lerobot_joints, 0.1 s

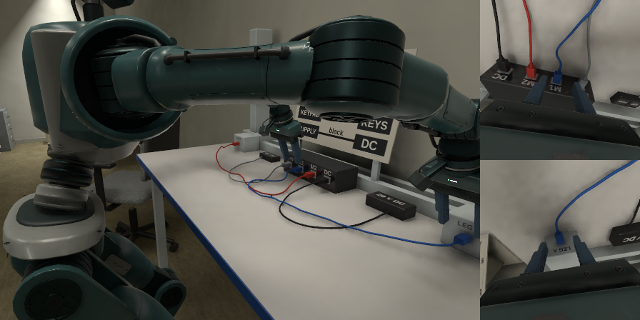R joints 97 62 -111 75 -88 57 -168, 570 -461 71, 33 -1 -94, -1 100 -1, 50. L joints 85 17 -92 81 69 -77 68, 564 33 77, 32 -2 -95, 0 100 -2, 50. Torso joints 330. Base. Camera -26 -709 337, 46 85 -28, 88 -47 0
{"right_j1.pos": 96.8, "right_j2.pos": 62.2, "right_j3.pos": -111.2, "right_j4.pos": 74.5, "right_j5.pos": -87.6, "right_j6.pos": 57.3, "right_j7.pos": -167.8, "right_grip.pos": 45, "left_j1.pos": 84.8, "left_j2.pos": 16.6, "left_j3.pos": -91.9, "left_j4.pos": 81.2, "left_j5.pos": 68.7, "left_j6.pos": -77.3, "left_j7.pos": 67.6, "left_grip.pos": 45, "t1.pos": 329.7, "forward.pos": 0.0, "left.pos": 0.0, "turn_left.pos": 0.0}

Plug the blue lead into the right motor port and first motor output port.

{"right_j1.pos": 101.6, "right_j2.pos": 69.5, "right_j3.pos": -110.9, "right_j4.pos": 86.1, "right_j5.pos": -91.5, "right_j6.pos": 61.5, "right_j7.pos": -162.4, "right_grip.pos": 45, "left_j1.pos": 86.9, "left_j2.pos": 24.4, "left_j3.pos": -90.5, "left_j4.pos": 93.5, "left_j5.pos": 69.7, "left_j6.pos": -81.2, "left_j7.pos": 71.3, "left_grip.pos": 45, "t1.pos": 329.6, "forward.pos": 0.2, "left.pos": 0.0, "turn_left.pos": 0.0}
